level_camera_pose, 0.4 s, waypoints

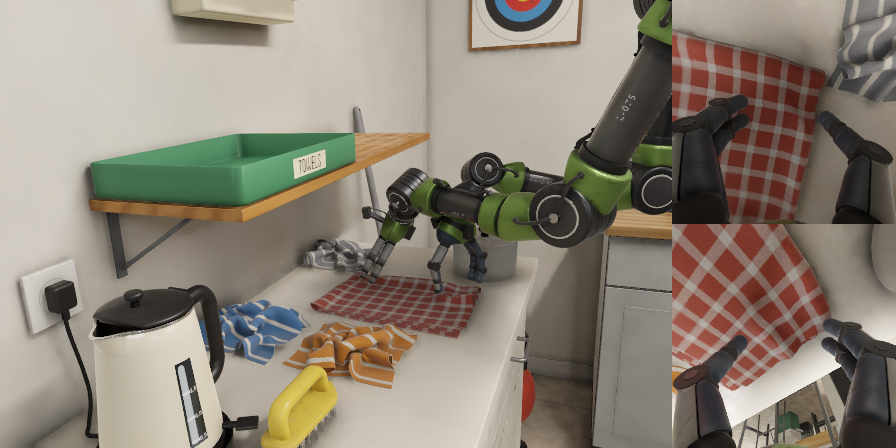R 237 435 1093, 3 100 1, 88 -3 48, 83, tips 0 -50 145, 12 50 147, -12 50 147. L 69 435 1199, -42 89 16, 34 -1 94, 78, tips 0 48 146, 12 -47 146, -12 -47 147. Base. Camera 482, -1 26 96, 100 5 0
R559609523503600501588497548083t500500500i500500500m500500500 L517609550458589516534499594078t500500500i500500500m500500500 B500500500

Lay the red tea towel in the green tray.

R560609523502600501586498551069t500501500i500499500m500499500 L513609547460590518524491597078
